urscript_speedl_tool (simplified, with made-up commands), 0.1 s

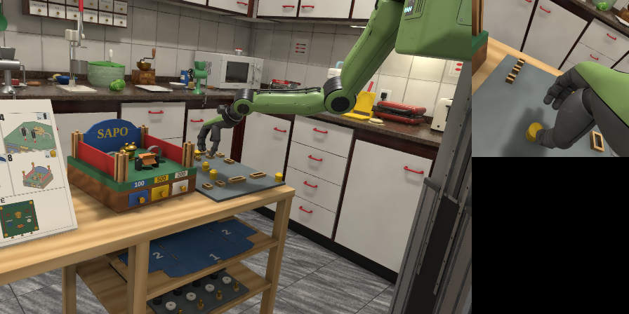R -59 341 1220, -14 99 -5, -62 -5 79, 40, tips 15 19 124, 24 74 125, 7 74 125, -10 40 66. Base. Camera 1225, 3 28 96, 99 -12 0

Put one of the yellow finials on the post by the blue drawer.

speedl(in_tool([0.021, -0.006, 0.008, 0.02, 0.05, 0.00]), a=5)
rq_move(150)
set_thumb([0.000, 0.000, 0.000])
set_index([0.000, 0.000, 0.000])
set_middle([0.000, 0.000, 0.000])
set_ring([0.000, 0.000, 0.000])
set_base([0.000, 0.000, 0.00])
